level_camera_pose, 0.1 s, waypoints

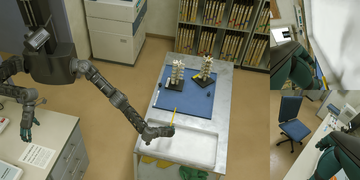R -599 1278 899, 2 100 -3, -20 -3 -98, 96, tips 15 -12 123, 21 106 124, 4 106 125, -13 107 122. L 199 1521 1084, 26 51 82, -95 0 30, 18, tips 15 -24 125, 15 -71 126, 7 -44 74, -10 -40 66. Base. Camera 1604, -1 72 69, 100 2 0
R350820475502600497480497402096t500500500i500500500m500500500r500500500 L550880521526551582405500530018t500500500i500500500m500500500r500500500 B500500500

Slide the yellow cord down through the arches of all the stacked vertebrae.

L552884529526552582405499531018t500501500i501500500
